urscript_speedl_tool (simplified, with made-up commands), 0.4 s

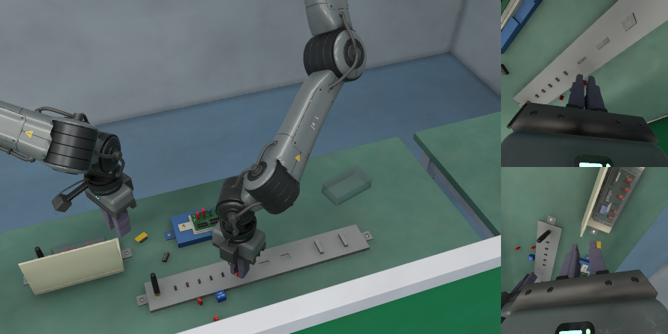R -277 830 676, 0 100 0, -76 0 65, 21. L -31 911 625, 0 100 0, 86 0 -51, 9. Base. Camera 969, -1 70 71, 100 1 0

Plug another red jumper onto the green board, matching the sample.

right: speedl(in_tool([-0.032, -0.263, 0.062, 0.00, 0.00, 0.00]), a=5)
right: rq_move(198)
left: speedl(in_tool([0.161, -0.216, -0.049, 0.00, 0.00, 0.98]), a=5)
left: rq_move(232)
set_base([0.000, 0.000, 0.000])
